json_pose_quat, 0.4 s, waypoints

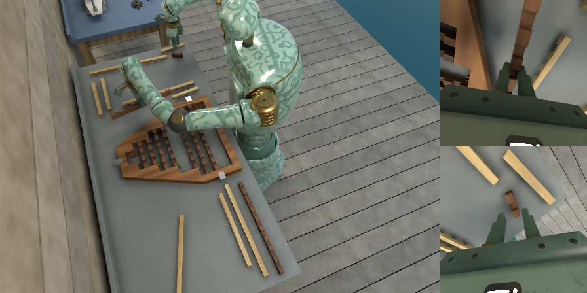R 357 -389 75, 0 0 -100, -37 -93 0, 30. L 556 -27 81, 2 0 -100, 36 -93 0, 16. Base. Camera 388 850 1080, -11 -50 -86, -98 20 1
{"right": {"position": [0.357, -0.389, 0.075], "rotation": [0.001, -0.982, 0.187, -0.001], "gripper": 0.030}, "left": {"position": [0.556, -0.027, 0.081], "rotation": [0.000, 0.983, 0.182, 0.009], "gripper": 0.016}, "base": [0.000, 0.000, 0.000]}

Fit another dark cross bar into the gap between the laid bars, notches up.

{"right": {"position": [0.357, -0.389, 0.074], "rotation": [0.002, -0.985, 0.172, 0.000]}, "left": {"position": [0.514, 0.041, 0.080], "rotation": [-0.003, 0.917, 0.400, 0.003], "gripper": 0.000}}
